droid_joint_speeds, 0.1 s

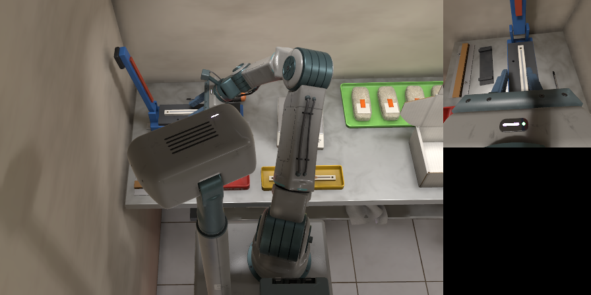R joints 15 48 31 105 46 34 57, 561 238 957, 1 73 -68, 100 0 0, 40. Torso joints 588. Base. Camera -448 110 2315, 54 2 -84, 0 -100 -3

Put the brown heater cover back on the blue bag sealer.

[0.37, -0.13, 0.50, 0.66, 0.21, -0.45, -0.26, 0.64, 0.005, 0.000, 0.000, 0.00]
